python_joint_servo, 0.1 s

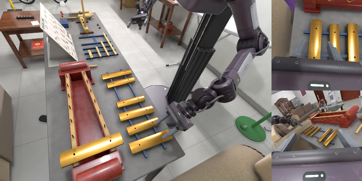R joints -27 67 -24 111 -10 44 -133, 334 -144 952, 34 94 -7, 88 -34 -33, 110. L joints -42 17 45 97 -38 -17 -148, 285 559 812, 63 18 -76, 28 -96 0, 56. Torso joints 812. Base. Camera 485 819 1345, -15 -66 -73, -99 10 11
right.servo_j([-0.465, 1.163, -0.415, 1.930, -0.181, 0.762, -2.323])
right.gripper.move(0.110)
left.servo_j([-0.727, 0.297, 0.785, 1.694, -0.668, -0.292, -2.576])
left.gripper.move(0.056)
torso.move(0.812)
base.move(0.000, 0.000, 0.000)

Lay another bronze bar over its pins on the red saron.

right.servo_j([-0.465, 1.163, -0.415, 1.931, -0.180, 0.761, -2.322])
left.servo_j([-0.753, 0.278, 0.792, 1.696, -0.663, -0.264, -2.592])
